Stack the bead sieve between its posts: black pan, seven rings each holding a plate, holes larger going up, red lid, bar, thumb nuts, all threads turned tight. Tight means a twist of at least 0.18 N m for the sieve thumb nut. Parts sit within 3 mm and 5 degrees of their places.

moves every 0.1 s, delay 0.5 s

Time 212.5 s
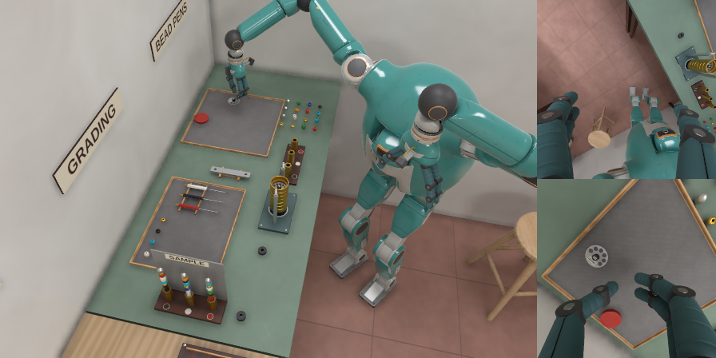C548 R476780618500600500564500423021t500480646i512519646m488518646e542687628 L588692421499600501435499576126t500575645i512426647m488426647e653669411

R500509500
R500504500
R500501500
hold
hold
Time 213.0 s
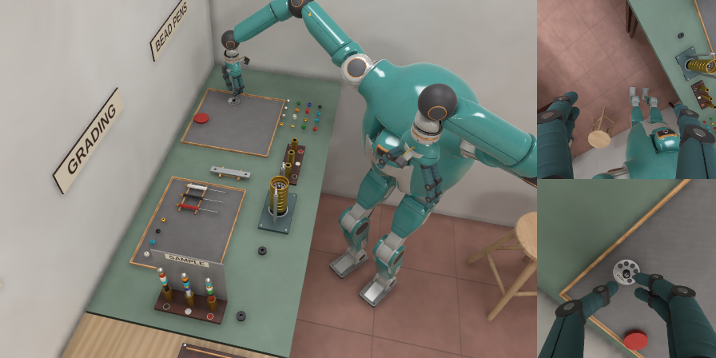C548 R472790630500600500564500423021t500480646i512519646m488518646e537691627 L588692421499600500435499576126t500575645i512426647m488426647e653669411

hold
R501510500
R501519500
R500519500
R500514500
R501508500
R501503500
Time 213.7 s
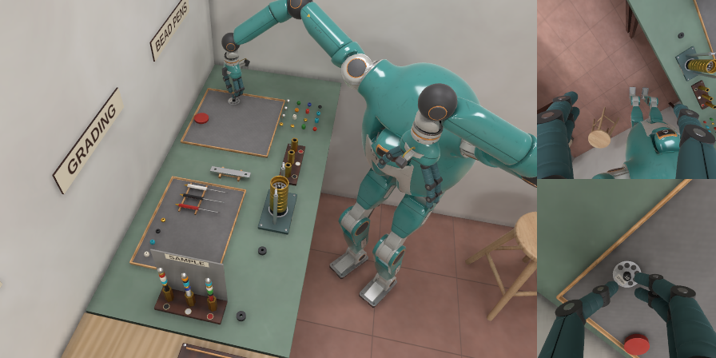C548 R472792630499600500564501423021t500480646i512519646m488518646e535693626 L588692421499600500435499576126t500575645i512426647m488426647e653669411

hold
hold
Rt500504500i500496500m500496500
Rt500505500
Rt500505500i500495500m500496500
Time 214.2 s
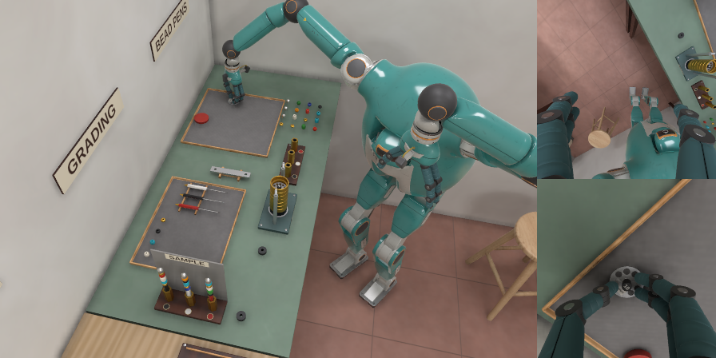C548 R473799630499600500564501423021t500480646i512519646m488518646e533695625 L588692421499600500435499576126t500575645i512426647m488426647e653669411

Rt500505500i500495500m500495500
Rt500505500i500495500
Rt500502500i500499500m500499500
Rt500505498i500497499m500498499
Rt500507497i500496498m500496498
R500499499t500507497m500495498
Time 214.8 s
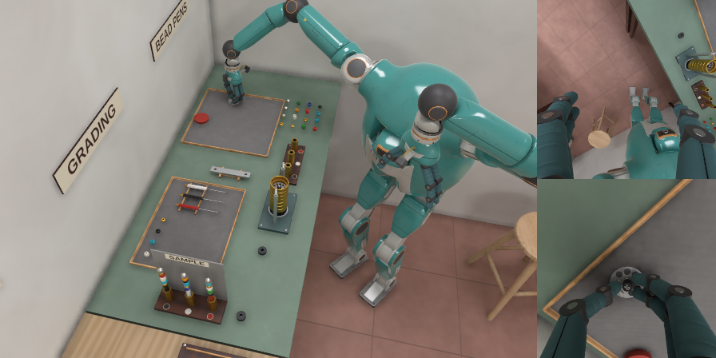C548 R473799630499600500564501423013t500485646i512515646m488515646e533695625 L588692421499600500435499576126t500575645i512426647m488426647e653669411

R501486498i500495498
R502472495t500506498
R505465483m500496499
R509466470i500496499
R512474459m500495499e516489506
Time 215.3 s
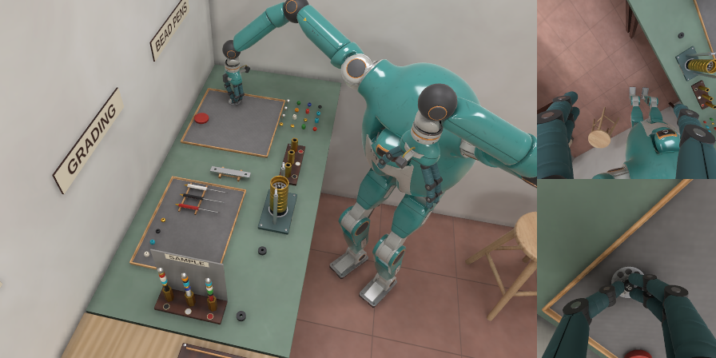C548 R473799630500600500564501423004t500490644i512511646m488511646e533695625 L588692421499600500435499576126t500575645i512426647m488426647e653669411

R514482453
R515486451
R515486452
R515486451
R515486451500500499500
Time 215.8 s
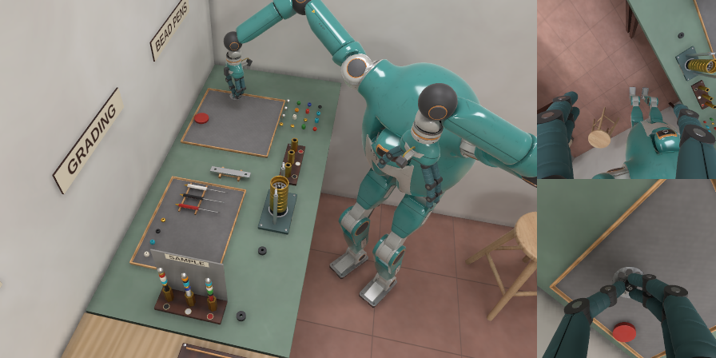C548 R476784620499600500564501423003t500490645i512510646m488511646e540689627 L588692421499600500435499576126t500575645i512426647m488426647e653669411

R515487451
R515487451
R515487450
R515486450
R515486450
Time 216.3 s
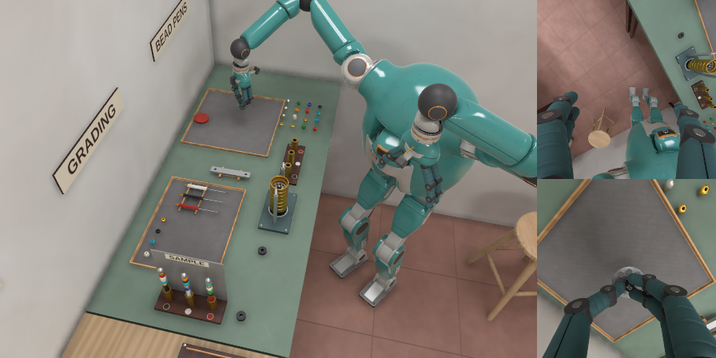C548 R485776591500600500564500423003t500490645i512510646m488510646e542686628 L588692421499600500435499576126t500575645i512426647m488426647e653669411

R514487451
R514487451500501500500
R515487451
R515486451
R515486451e471514467
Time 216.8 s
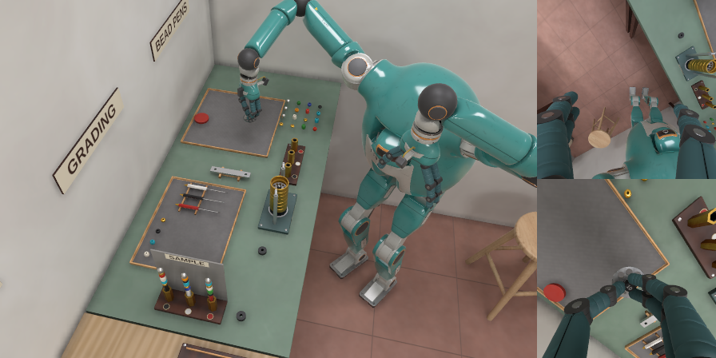C548 R492769566500600500564500424003t500490645i512510646m488510646e536689625 L588692421499600500435499576126t500575645i512426647m488426647e653669411

R514487451e472513463
R514486450e473514457
R515487451e476513454
R515487451499500500500e481507452
R514487451
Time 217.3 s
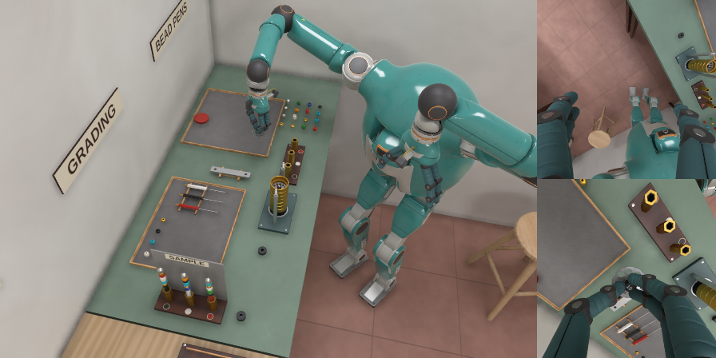C548 R500761539500600500564500423003t500490645i512510646m488510646e521698613 L588692421499600500435499576126t500575645i512426647m488426647e653669411

R514487451
R515489450
R515491451500500499500
R513496456
R511501464
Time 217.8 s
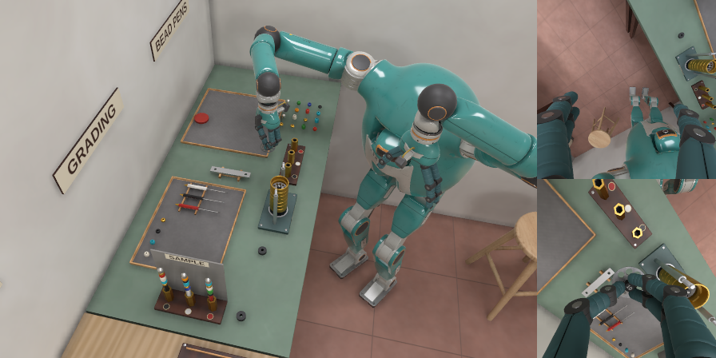C548 R509753509499600500564501423003t500490645i512510646m488510646e506705584 L588691421499600500435499576126t500575645i512426647m488426647e653669411

R507507478
R503511490
R501508497
R500503500
R500501500
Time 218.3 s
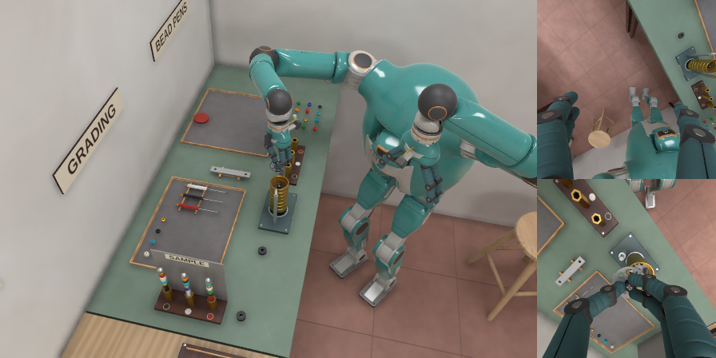C548 R516749486500600501564500423003t500490645i512510646m488510646e504706561 L588692421499600500435499576126t500575645i512426647m488426647e653669411

R500501500
hold
hold
hold
R500509500e500501502
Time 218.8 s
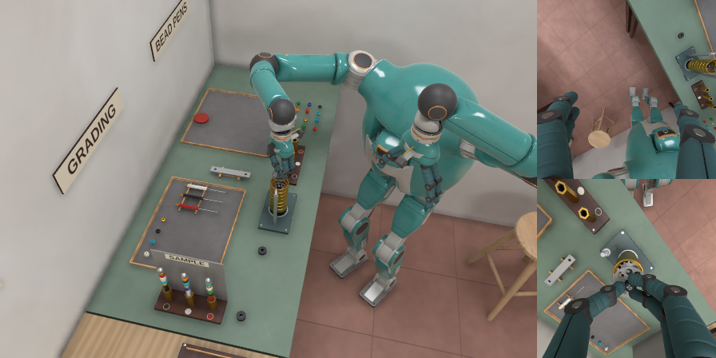C548 R517753482500600500564500423003t500490645i512510646m488510646e504708555 L588692421499600500435499576126t500575645i512426647m488426647e653669411

R499518500
R499520500
R500518500
R500515500
R500513500
R500510500
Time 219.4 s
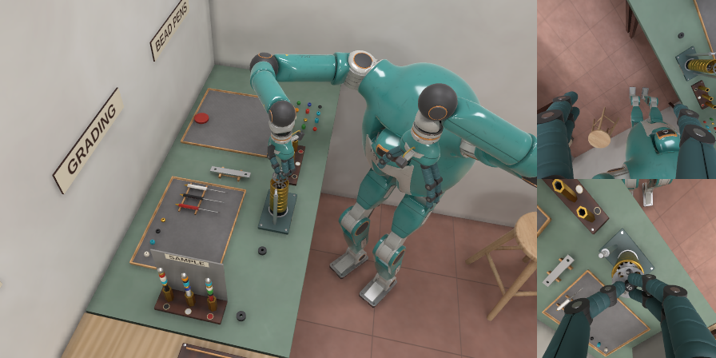C548 R517755482500600500564500423003t500490645i512510646m488510646e504708555 L588691421499600500435499576126t500575645i512426647m488426647e653669411

R500507500
hold
hold
R500501500t500506497i500495498
Rt500503498i500498499m500498499
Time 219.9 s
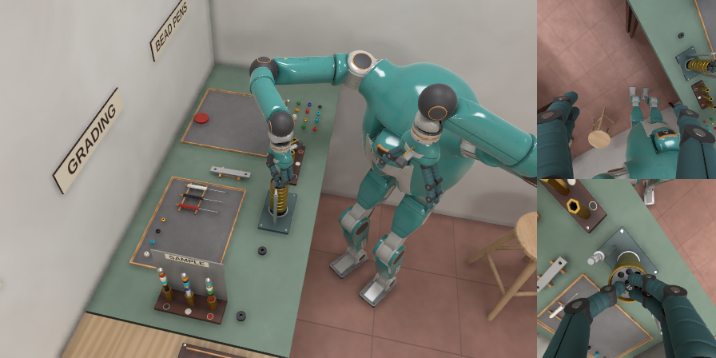C548 R517765482500600500564500423003t500490645i512510646m488510646e504713556 L588692421499600500435499576126t500575645i512426647m488426647e653669411

Rt500498500i500502500m500502500
Rt500494501i500505501m500505501
Rt500494501i500505501m500505501
Rt500494501i500505501m500506501
Rt500493502i500506501m500506501
Rt500492502m500507501
R500500500t500491503i500506502m500507502
R500493500i500507502m500508502
R500485500t500491503
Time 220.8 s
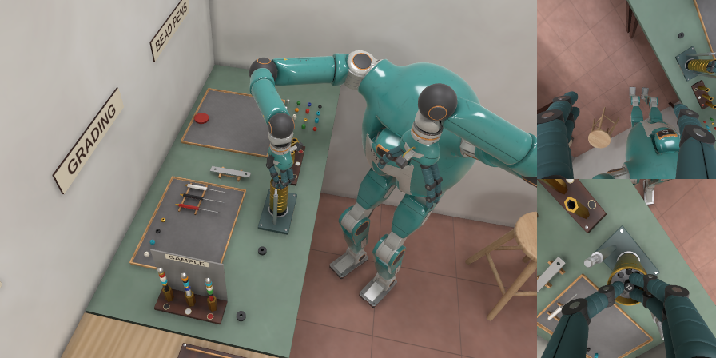C548 R517765482500600500564500423006t500488644i512512646m488511646e503714556 L588692421499600500435499576126t500575645i512426647m488426647e653669411

R500481500t500493502i500504501
R500482501t500499500i500499500m500499500
R500486500t500504499i500497500m500497500
R500490500i500497499
Rt500504499
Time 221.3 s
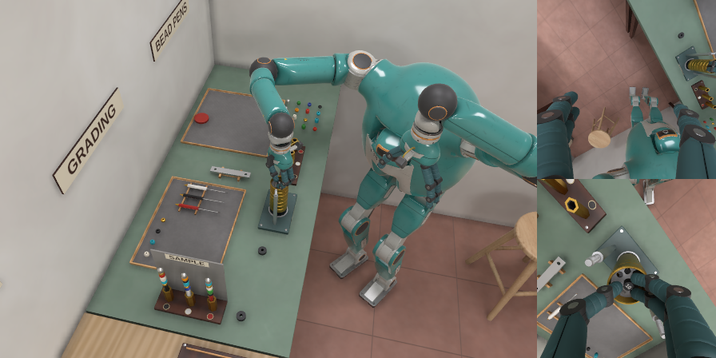C548 R517764482500600500564500423014t500484645i512515647m488515646e504713556 L588692421499600501435499576126t500575645i512426647m488426647e653669411

R500499500m500499499
hold
Rm500499500
R499498501t500496500i500504500m500504500
R495490507t500488500i500512500m500512500
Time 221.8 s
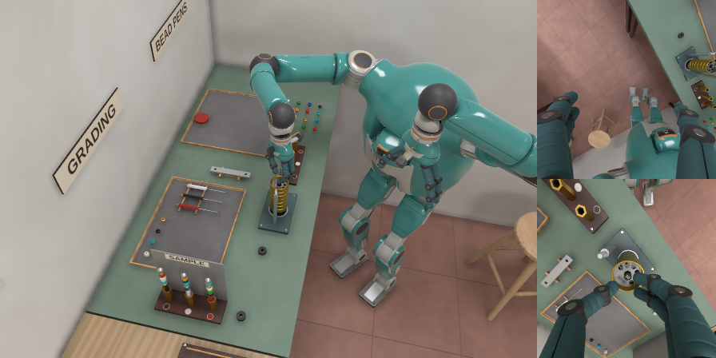C548 R517756482500600500564500423018t500482646i512516647m488517647e504709555 L588692421499600500435499576126t500575645i512426647m488426647e653669411

R490483516500501500500t500480500i500520500m500520500
R481489530500503500500t500477500i500523500m500523500e499490531
R474500541500505500500
R471508545500506500500
R470511546500506500500
R471513545500506500500
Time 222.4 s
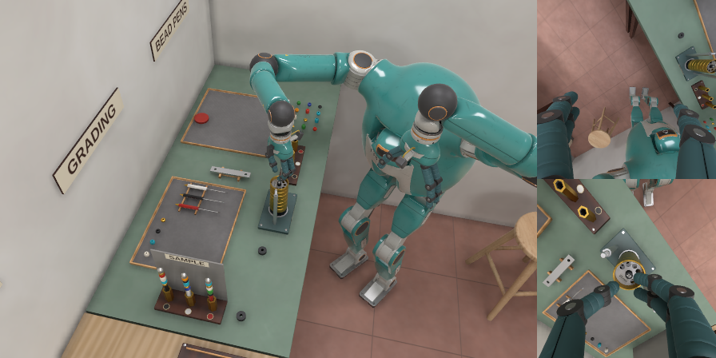C548 R516754483500600500564500423023t500479646i512519647m488519647e504708556 L588692421499600501435499576126t500575645i512426647m488426647e653669411

R471513545500506501500
R471513545500506501500
R471513545501506500500
R471514545501505500500
R471514544500505500500
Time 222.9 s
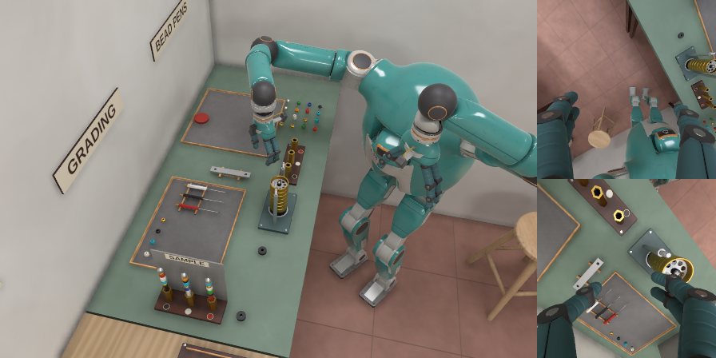C548 R501754507500600500556500417068t500457646i512542647m488542647e505707583 L588692421499600501435499576126t500575645i512426647m488426647e653669411

R471513544500506500500
R471513545500506500500
R471513545500506500500
R471513544500506501500
R471513544500506501500
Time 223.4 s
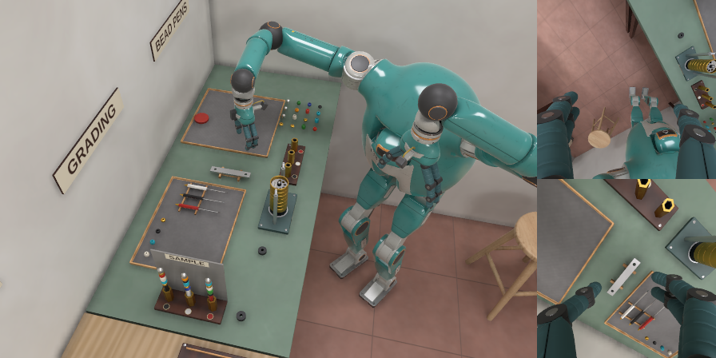C548 R485762531500600500547500412068t500456646i512542647m488542646e513705603 L588692421499600501435499576126t500575645i512426647m488426647e653669411

R471513544500506500500
R471513545501506500500
R471514545501505500500
R471514544500505500500e498503498
R471514543500506501500
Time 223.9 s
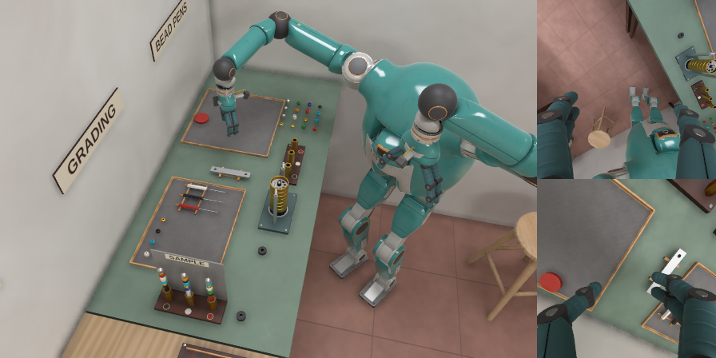C548 R471768553500600500537500407068t500456646i512542647m488542646e518702611 L588692421499600501435499576126t500575645i512426647m488426647e653669411

R471513543500506501500
R473516543500506500500
R478521535500505500500
R483525526500504501500
R490522513
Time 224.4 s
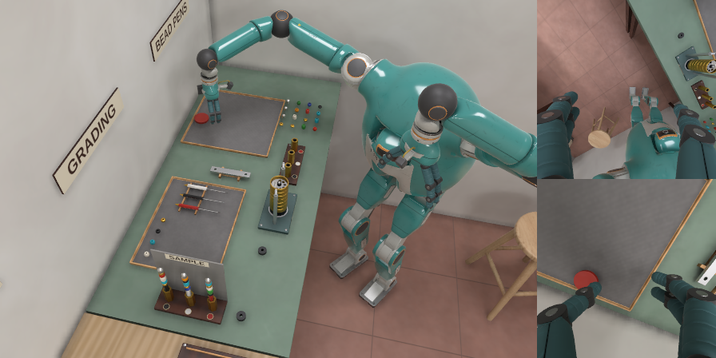C548 R453777581500600500526500404068t500456646i512542647m488542646e519704613 L588692421499600500435499576126t500575645i512426647m488426647e653669411

R497517505501501500500
R500510501
hold
hold
R500500500
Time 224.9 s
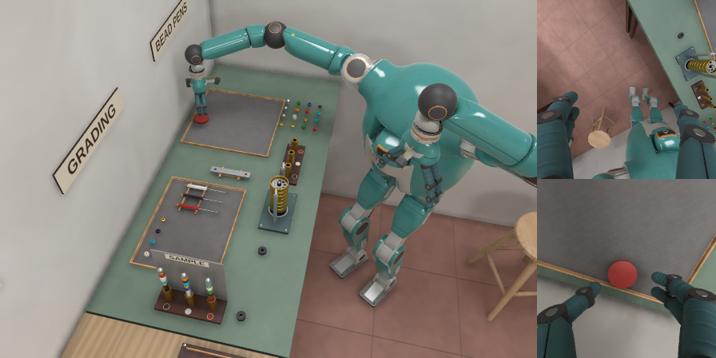C548 R442786598500600499518499402068t500456646i512542647m488542646e514712608 L588692421499600500435499576126t500575645i512426647m488426647e653669411

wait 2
R499511499
R499521499
R499522499
R499515500
R500508500
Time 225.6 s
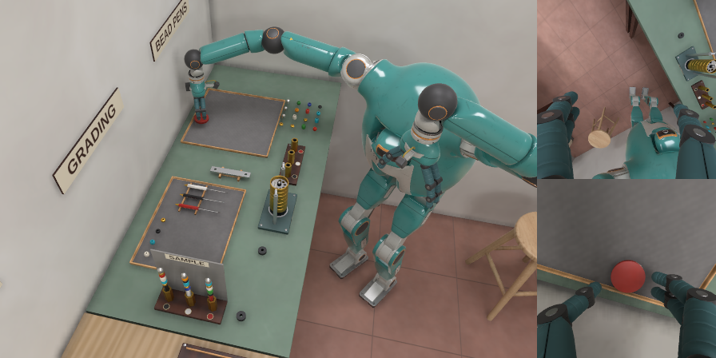C548 R441791599500600500517500401068t500456646i512542647m488542646e513715607 L588692421499600500435499576126t500575645i512426647m488426647e653669411

hold
hold
hold
R500500500t500505500i500495500m500495500
hold
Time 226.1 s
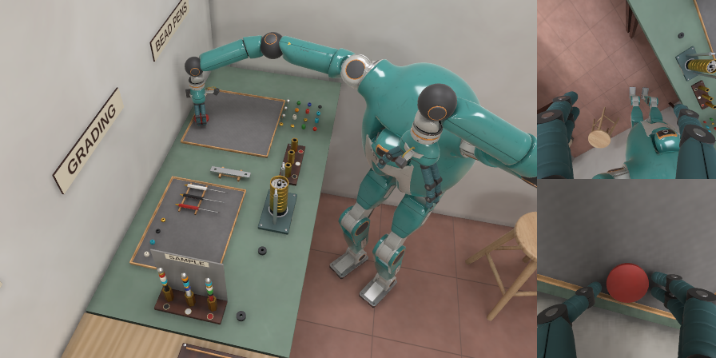C548 R440799599500600500517500402068t500456646i512542647m488542646e512720605 L588692421499600500435499576126t500575645i512426647m488426647e653669411

Ri500495500m500495500
Rt500505500i500495500m500495500
Rt500505500i500495500m500495500
Rt500501500i500499500m500499500
Rt500510498i500493499m500493499
Rt500521495i500485497m500485497
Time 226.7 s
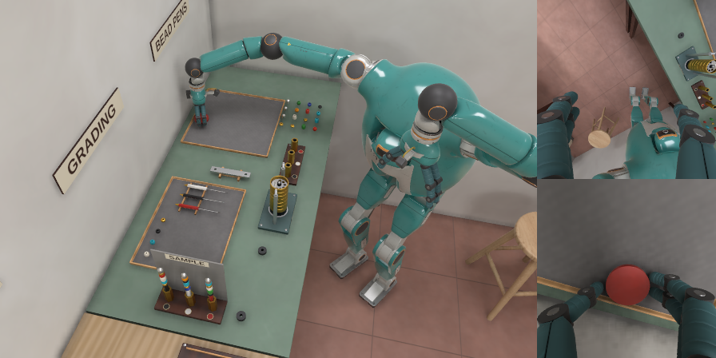C548 R440799599500600500517500402061t500460646i512538647m488538647e512720605 L588692421499600500435499576126t500575645i512426647m488426647e653669411

Rt500527492i500479495m500480495
Rt500521494i500483496m500483496
R501492499t500518495i500485497m500485497
R501478498t500515497i500487498m500488498
R506467491500498501500t500512498i500489499m500490499
R514464480500496500500t500511498i500490499m500491499
